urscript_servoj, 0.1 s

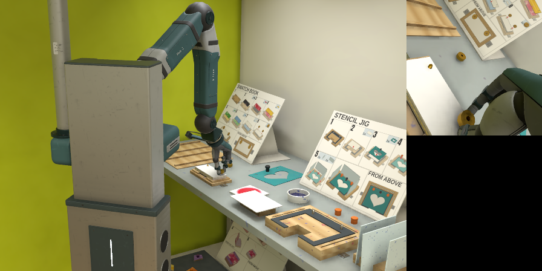R joints 25 46 134 -38 0, 447 -160 41, 0 0 -100, 91 -41 0, 9, tips 14 29 124, 16 62 125, 6 45 69. Torso joints 696. Base. Camera -1297 -591 683, 92 27 -27, 28 -96 0
servoj([0.4282, 0.8046, 2.3461, -0.6554, -0.0036])
rq_move(231)
set_thumb([0.014, 0.029, 0.124])
set_index([0.016, 0.062, 0.125])
set_middle([0.006, 0.045, 0.069])
set_torso([0.696])
set_base([0.000, 0.000, 0.0000])

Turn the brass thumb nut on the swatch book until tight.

servoj([0.4275, 0.8039, 2.3459, -0.6547, -0.0025])
rq_move(220)
set_thumb([0.017, 0.025, 0.124])
set_index([0.015, 0.067, 0.125])
set_middle([0.006, 0.045, 0.068])
set_base([0.000, 0.000, 0.0003])
